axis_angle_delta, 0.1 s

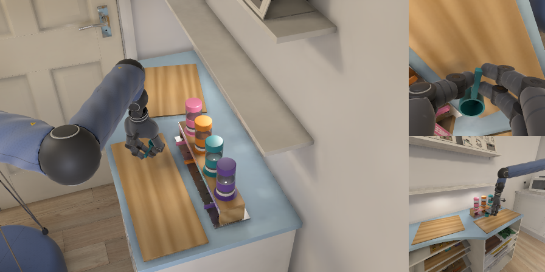R 660 -296 83, 9 13 -99, -74 67 2, 4, tips 0 -14 176, 15 15 177, -15 12 178. Camera 363 -1403 1152, 31 68 -66, 90 -43 -1

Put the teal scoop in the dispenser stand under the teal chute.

position: -0.2 -3.8 0.0; rotation: -0.03 0.02 -1.00 14.0; gripper: 0.0; thumb: 0.0 1.7 -0.8; index: 0.0 -1.3 -0.5; middle: 0.0 -1.6 -0.7
